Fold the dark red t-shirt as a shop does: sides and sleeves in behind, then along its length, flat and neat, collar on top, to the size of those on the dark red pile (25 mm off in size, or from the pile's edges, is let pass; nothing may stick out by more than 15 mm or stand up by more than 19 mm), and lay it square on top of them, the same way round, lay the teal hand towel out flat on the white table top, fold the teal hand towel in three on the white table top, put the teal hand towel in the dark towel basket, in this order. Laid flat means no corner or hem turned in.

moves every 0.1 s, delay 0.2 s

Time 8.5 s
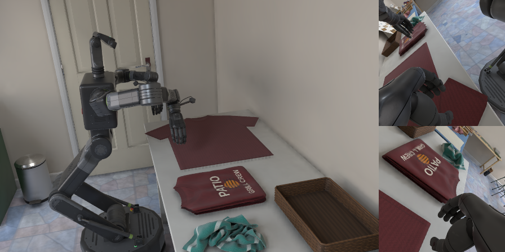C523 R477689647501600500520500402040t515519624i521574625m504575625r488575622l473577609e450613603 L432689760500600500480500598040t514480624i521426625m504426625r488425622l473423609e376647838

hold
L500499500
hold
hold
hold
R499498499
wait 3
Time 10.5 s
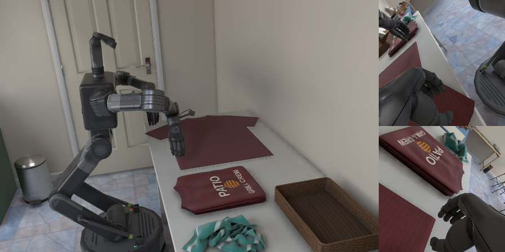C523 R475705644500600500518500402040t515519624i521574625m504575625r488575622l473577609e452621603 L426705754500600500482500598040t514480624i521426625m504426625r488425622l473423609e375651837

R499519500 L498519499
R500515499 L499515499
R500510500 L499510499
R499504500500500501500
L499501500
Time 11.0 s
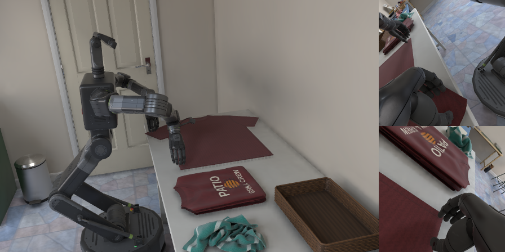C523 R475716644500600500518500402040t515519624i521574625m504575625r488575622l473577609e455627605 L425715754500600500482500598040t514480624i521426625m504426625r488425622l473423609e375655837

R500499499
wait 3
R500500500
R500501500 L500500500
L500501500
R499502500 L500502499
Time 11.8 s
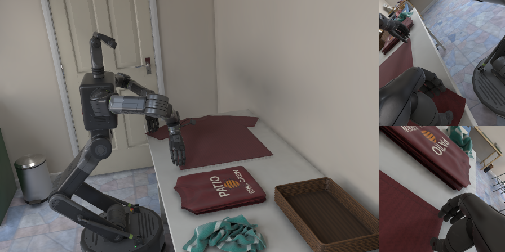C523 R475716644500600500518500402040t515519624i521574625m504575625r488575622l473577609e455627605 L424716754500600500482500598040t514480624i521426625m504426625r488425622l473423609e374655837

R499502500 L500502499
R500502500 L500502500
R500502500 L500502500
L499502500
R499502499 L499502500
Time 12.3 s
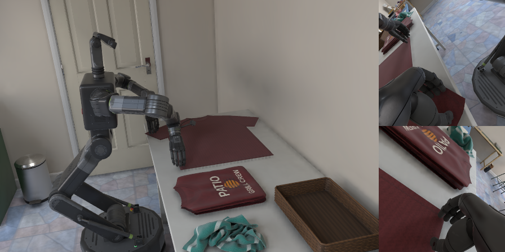C523 R475717644500600500518500402040t515519624i521574625m504575625r488575622l473577609e455628605 L425717754500600500482500598040t514480624i521426625m504426625r488425622l473423609e375656837

R500502499 L499502500
hold
R500500500
hold
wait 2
L500500500
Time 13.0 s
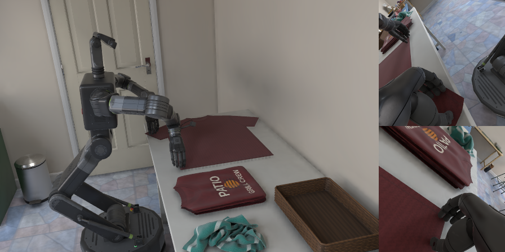C523 R475719643500600500518500402040t515519624i521574625m504575625r488575622l473577609e455629606 L424718754500600500482500598040t514480624i521426625m504426625r488425622l473423609e374656836

R499501500 L500501500
L500502500
R500502500 L500502499
R500502500 L500502499
L499502500
Lt501501500
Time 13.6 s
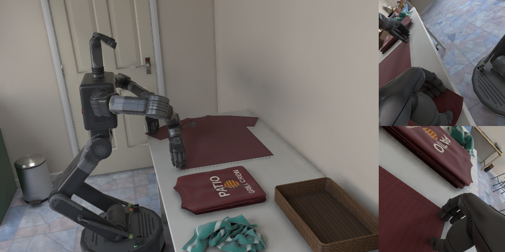C523 R475719644500600500518500402040t515520624i521574625m504575625r488575622l473577609e456629606 L425719754500600500482500598039t514480624i521426625m504426625r488425622l473423609e375657836

L500502500
Li500500501
hold
Li500499501
R500502499 Lt501500501
Ri500500501 Lm500499500
L500501501
hold
L500502500i500498500
Lt501501500
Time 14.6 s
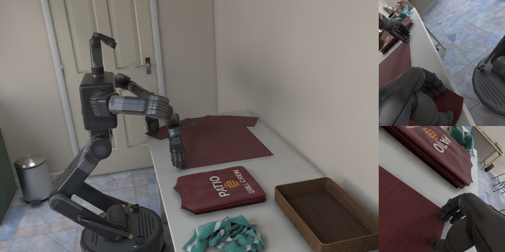C523 R475719644500600500518500402040t515519624i521574626m504574625r488575622l473577609e456629606 L425719754500600499482501598040t515480625i521426626m504426625r488425622l473423609e375656836

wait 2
Ri501501499
hold
Lt501501499i501499500
hold
Rt500505500i500497500m500495500r500495500l500496500 Lt500495500i500505500m500505500r500505500l500504500
Lt500496500
Ri499496501m500495500r500495500l500496500 Lr500505500l500504500
Rt500505500i500497501m500495500r500495500l500495500 Lt500496500i500505500m500505500r500505500l500505500
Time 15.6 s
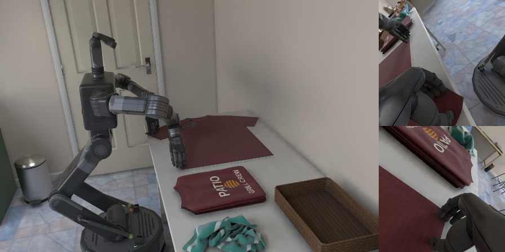C523 R475719644500600500518500402038t515520624i522573625m504572625r488573622l473575609e456629606 L425719754500600499482501598037t515479624i521427625m504428625r488428622l473425609e375656836

Ri500496500m500495500r500495500 Li500505500m500505500r500505500
Rt500505500i500494500m500495500r500495500l500495500 Lt500496500i500506500r500505500l500505500
R499502500t500505500i500494500m500495500r500495500l500495500 Lt500496500i500506500m500505500r500505500l500505500
Rt500506500i500495500m500495500r500495500l500495500 Lt500496500i500506500m500505500r500505500l500505500
Rt500506500i500494500m500495500r500495500l500495500 Lt500496500i500506500m500505500r500505500l500505500
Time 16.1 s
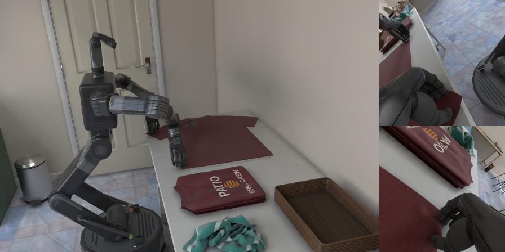C523 R475719644500600500518500402027t515524625i521568626m504565625r488565622l472568609e456629606 L425719753500600499482501598026t515474624i521433626m504434625r488435622l472432609e375656836

Rt500507500i500494500m500495500r500495500l500494500 Lt500496500i500506500m500505500r500505500l500505500
Rt500507500i500494500m500495500r500494500l500494500 Lt500496500i500507500m500505500r500505500l500506500
R500502499t500508499i500493499m500495499r500494500l500494500 Lt500495500i500507499m500505500r500505500l500506500
Rt500509499i500493500m500494500r500494500l500494500 Lt500495500i500507499m500505500r500505500l500506500
Rt500509499i500494500m500495500r500494500l500494500 Lt500495500i500507500m500506500r500506500l500506500
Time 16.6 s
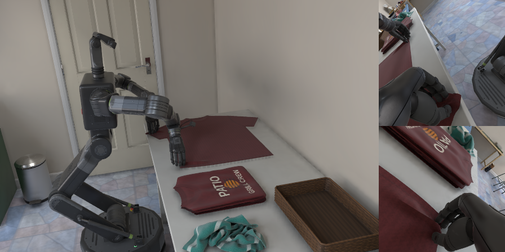C523 R475719644500600500518500402014t515529625i521560626m504557626r488557622l472559609e456629606 L425719753500600499482501598012t515469624i521441626m504441626r488443622l472440609e375656836

Rt501508499i500494500m500495500r500494500l501494500 Lt500495500m500506500r500506500l500506500
Rt501502499i500493499m500495500r500495500l501494500 Lt500495500i500506499m500506500r500506500l500506500
Ri500492498m500495500 Lt500494500i500506498m500507499
R499501499t502515496i499492497m500498499 Lt500493499m500501499
Rt503527490i498488494m500496496 Lt500491497i499505498m500503498
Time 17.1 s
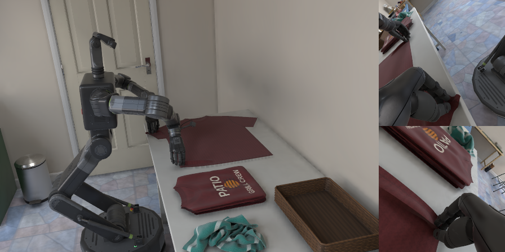C523 R475719644500600500518500402001t515535625i522552626m504549626r488548622l472550610e456629606 L425719753500600500482501598001t515464625i521449626m504448626r488451622l472449610e375656836

R500502499t504535484i498484492m501494495 Lt501479492i498511496m501506497
R500502499t504532485 Lt503469486i498518493m501510496
Lt504465484i498520491m501511495
L499501500
L499501500t506473486
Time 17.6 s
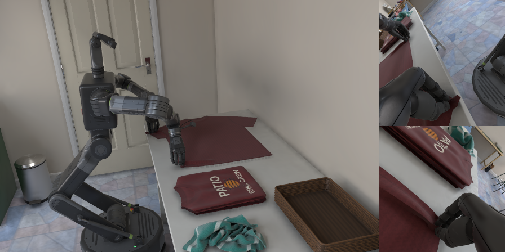C523 R475719644500600500518500402000t514540624i519552626m505547623r488547622l473549610e456629606 L425719754500600500482500598000t514459624i520451625m504451625r488453622l472451610e375656836

R499502499
L500502500t506473486
hold
Lm501508496
hold
hold
R499503499
hold
R499502499
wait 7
R499500499 L499498500
R499497499 L500493500
R500493499501501500500 L501486500
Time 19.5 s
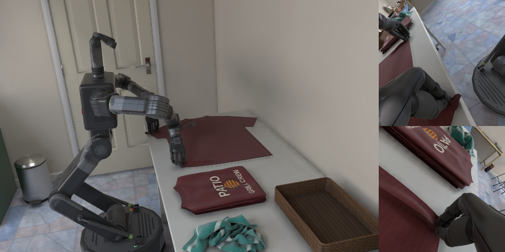C523 R475719644500600500518500402000t514540624i519553626m505546623r488547622l473549610e456629606 L425719754500600500482500598000t513455623i521451625m505452625r488453622l472451610e375656836

R500490499 L502480501
R500488499 L504476501
R501488500 L505474500
R502489500 L509473500
R503489500 L511473501t502496499i499503499m500499499r500496500l501496500
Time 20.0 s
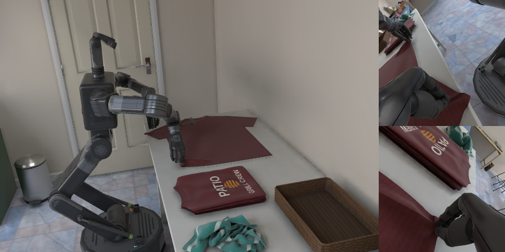C523 R475714644500600501518501402000t514541624i519553626m505546623r488547622l473549610e454627604 L426709754500600500482500598000t514455623i521451625m505452625r488453622l472451610e375653837

R504490500 L513473502
R504490500 L515474502t502491497i499506497m500501498
R504491500 L516476502t503487495i499509496m500503498
R505491500 L517478502t502491496i500507497m500502499
R505492500 L517479503t501498499i500504499m500501500
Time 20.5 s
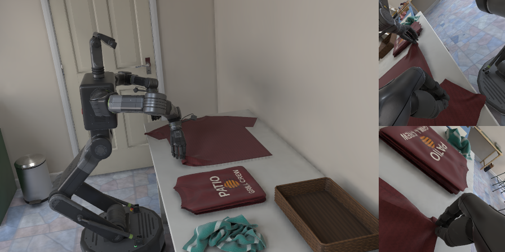C523 R477710644500600501518501402000t514541624i519553626m505546623r488547622l473549610e454625604 L433696755500600500482500598000t514456623i521449626m504450625r488449622l473447610e379652837

R505493501 L518480503t501501499i500503499m499500500
R504494501 L519482503i499503499
R505493501 L520483503t500500499
R505493500 L521484503e518496494
R505494500 L523485503i500499500m501500500
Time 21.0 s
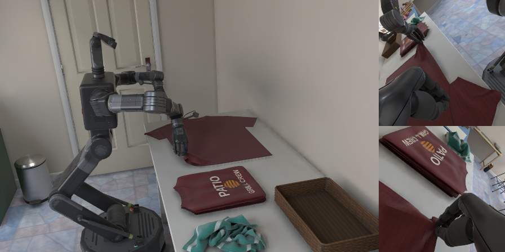C523 R480706644500600500518501402000t514541624i519553626m505546623r488547622l473549610e453623604 L442686757500600500482500598000t514458623i522451625m503450625r488449622l473447610e386651835

R505495501 L524486503
R506495501 L525487503
R505495501 L523489503m500501500
R504496500 L520491503
R503497500 L516493503500500500500i501499500
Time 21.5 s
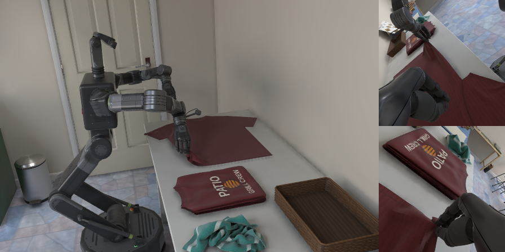C523 R483703645500600501517501402000t514541624i519553626m505546623r488547622l473549610e454622604 L455679759500600500482500598000t513459623i521451625m504450625r488449622l473447610e396650832

R502498500 L511495502
L505497500
Lt501498499i500498500
hold
hold
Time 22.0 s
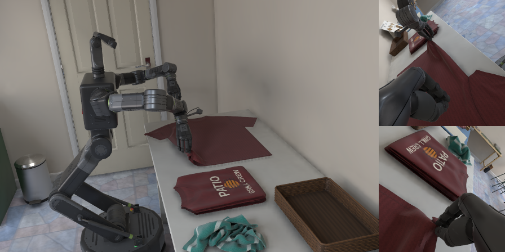C523 R484703645500600501518501402000t514541624i519553626m505546623r488547622l473549610e454621605 L461677760500600500482500598000t513459623i522452625m504451625r488449622l473447610e402650830

hold
hold
hold
L498499500
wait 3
L494500499t500501500i501493502m500497500r500497500l499497500
L487501498t500515502i502481504m500484502r499488501l498488502
L479503496t500530501i502467502m499472502r499471501l498473501
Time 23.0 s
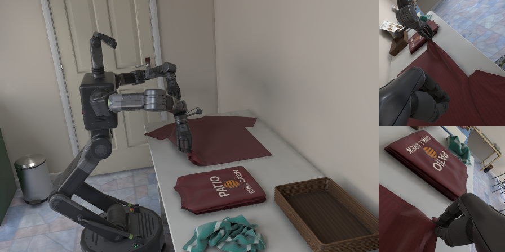C523 R484703645500600501518501402000t514541624i519553626m505546623r488547622l473549610e454621605 L461677760500600500482500598000t513460623i522451625m504451625r488449622l473447610e402650830

L473505495t501531500i501467500m500473500r500469499l500472500
L469508495t501521499i499478497
L468511495m501489498l502489498
L469514495t500503500
L472516495t500500501i499499500r500499500e480497507
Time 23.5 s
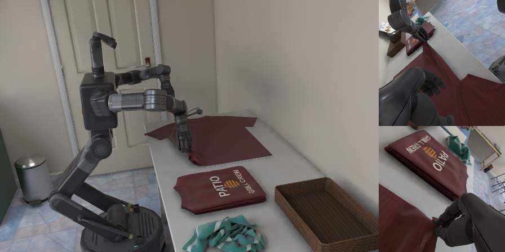C523 R484703645500600501518501402000t514541624i519553626m505546623r488547622l473549610e454621605 L450679758500600500482500598057t514490624i523417627m504421626r487417622l471417610e394650833

L476517495m500498500
L479518495i499501499
L481523496t501499500
L483526496
L486527497
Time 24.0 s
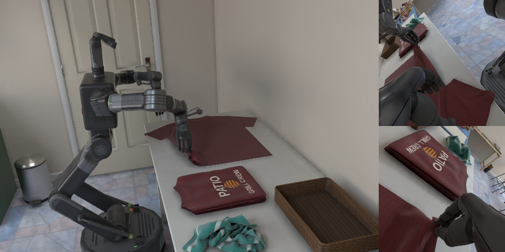C523 R484703645500600501518501402000t514541624i519553626m505546623r488547622l473549610e454621605 L437688756500600500482500598064t514493625i521414626m504415625r487414621l472412609e384650836

L490524498
L493520498
L495515498
R500499499
hold
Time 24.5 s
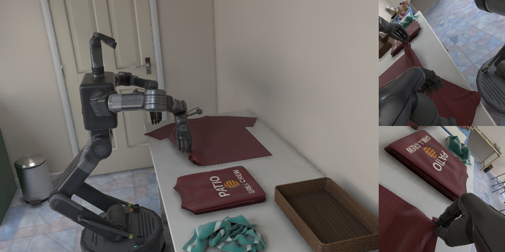C523 R484703645500600501518501402000t514541624i519553626m505546623r488547622l473549610e454621605 L431702754500600500482500598063t515492624i521414625m504415625r487414621l472412609e379653837

L500499500
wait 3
L500499499
L501499499
hold
hold
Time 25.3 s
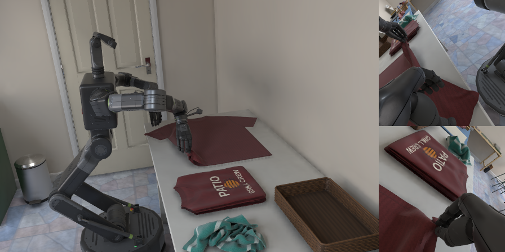C523 R484703645500600501518501402000t514541624i519553626m505546623r488547622l473549610e454621605 L430704754500600500482500598063t515492624i521414625m504415625r487414621l472412609e378653836

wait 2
L499502499
L499506499
L500511498
L500514497
L499517497
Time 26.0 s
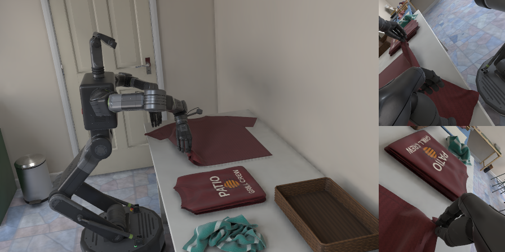C523 R484703645500600501518501402000t514541624i519553626m505546623r488547622l473549610e454621605 L430705754500600500482500598063t515492624i521414625m504415625r487414621l472412609e379654836

L499519496
L500519496500500499500
L500516497
L500512498
L500507498
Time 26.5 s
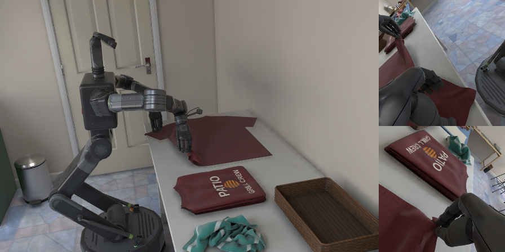C523 R484703645500600501518501402000t514541624i519553626m505546623r488547622l473549610e454621605 L431716752500600500482500598063t515492624i521414625m504415625r487414621l472412609e380659835

L499504499
hold
hold
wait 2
L500500499
L500502499
